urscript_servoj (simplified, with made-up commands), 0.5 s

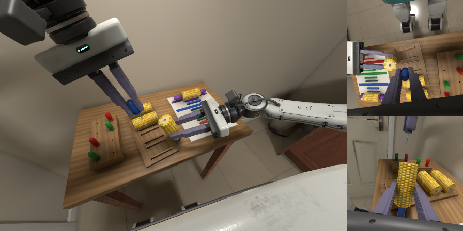R joints 55 75 -75 125 -39 31 -77, 374 -83 79, 15 93 -34, 99 -16 0, 42. L joints 128 27 -103 102 132 -75 75, 378 17 208, -5 -27 -96, -11 96 -26, 17. Torso joints 275. Base. Head -16 49. Camera 146 -21 422, 64 -18 -75, -27 -96 0
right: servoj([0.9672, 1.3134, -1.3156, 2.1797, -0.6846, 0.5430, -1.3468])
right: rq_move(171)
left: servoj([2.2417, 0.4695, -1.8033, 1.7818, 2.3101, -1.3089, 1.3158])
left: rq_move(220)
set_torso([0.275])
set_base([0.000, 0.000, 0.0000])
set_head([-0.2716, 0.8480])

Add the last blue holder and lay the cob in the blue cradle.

right: servoj([0.9674, 1.3137, -1.3160, 2.1797, -0.6841, 0.5420, -1.3464])
right: rq_move(176)
left: servoj([2.1900, 0.3679, -1.7893, 1.7263, 2.3032, -1.2031, 1.3474])
left: rq_move(255)
set_base([0.000, 0.000, -0.0002])
